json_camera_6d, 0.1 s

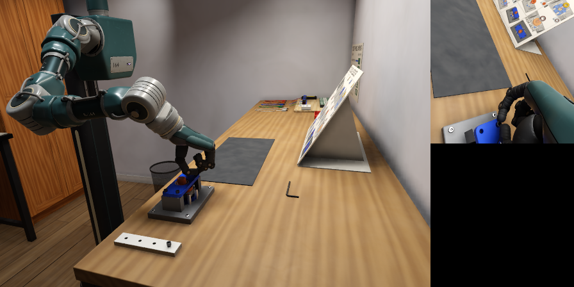R -41 77 658, 6 95 30, 90 -18 39, 0, tips 12 39 106, 22 53 109, 7 44 70, -10 41 63, -21 40 56. Base. Camera 318, -6 -95 -30
{"arm": {"position": [-0.041, 0.077, 0.658], "rotation": [-0.426, -0.246, 0.870, 0.903, -0.179, 0.391], "gripper": 0.000, "thumb": [0.012, 0.039, 0.106], "index": [0.022, 0.053, 0.109], "middle": [0.007, 0.044, 0.070], "ring": [-0.010, 0.041, 0.063], "little": [-0.021, 0.040, 0.056]}, "base": [0.000, 0.000, 0.000]}

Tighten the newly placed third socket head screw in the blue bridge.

{"arm": {"position": [-0.042, 0.077, 0.659], "rotation": [-0.427, -0.247, 0.870, 0.902, -0.178, 0.392], "gripper": 0.000, "thumb": [0.019, 0.042, 0.104], "index": [0.020, 0.049, 0.106], "middle": [0.007, 0.044, 0.070], "ring": [-0.010, 0.041, 0.063], "little": [-0.021, 0.040, 0.056]}, "base": [0.000, 0.000, 0.000]}
